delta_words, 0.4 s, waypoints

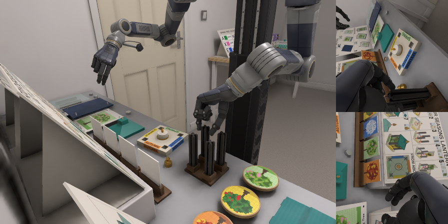R -276 216 800, -46 88 -9, 6 -6 -100, 22, tips 15 28 124, 24 65 125, 6 65 125, -10 40 66, -21 39 59. L 93 304 523, -33 88 -34, 70 -1 -71, 15, tips 15 -26 124, 15 -68 125, 6 -44 74, -10 -40 67, -21 -39 59. Base. Camera 1204, -3 42 91, 100 6 0

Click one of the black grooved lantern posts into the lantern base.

R right 0 open 1t500500500i500500500m500500500r500500500l500500500 L down 1 near 1 tipaway 1 close 9t500493500i500505500m500500499r500500500l500500500 B500500500
